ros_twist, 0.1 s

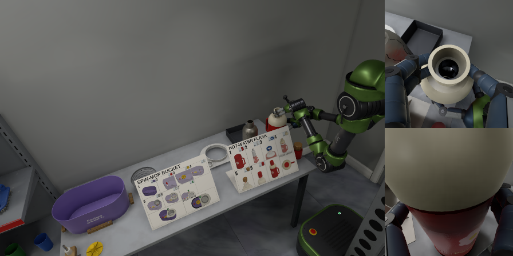R 617 67 152, 55 80 -24, 82 -57 1, 108, tips 0 -62 146, 12 63 147, -12 63 147. L 616 71 275, 74 11 -66, 13 -99 -1, 49, tips 0 34 144, 12 -33 146, -12 -33 146. Base. Camera -336 1094 1205, 74 -31 -60, -47 -87 -14

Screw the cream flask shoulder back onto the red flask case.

right_twist: {linear: {x: 0.007, y: -0.003, z: -0.001}, angular: {x: 0.00, y: 0.00, z: 0.34}}
right_gripper: {position: 0.093}
right_thumb: {thumb_x: 0.000, thumb_y: 0.000, thumb_z: 0.000}
right_index: {index_x: 0.000, index_y: 0.000, index_z: 0.000}
right_middle: {middle_x: 0.000, middle_y: 0.000, middle_z: 0.000}
left_twist: {linear: {x: 0.007, y: 0.007, z: -0.002}, angular: {x: -0.02, y: 0.01, z: -1.37}}
left_gripper: {position: 0.035}
left_thumb: {thumb_x: 0.000, thumb_y: 0.000, thumb_z: 0.000}
left_index: {index_x: 0.000, index_y: 0.000, index_z: 0.000}
left_middle: {middle_x: 0.000, middle_y: 0.000, middle_z: 0.000}
cmd_vel: {linear: {x: 0.000, y: 0.000}, angular: {z: 0.00}}
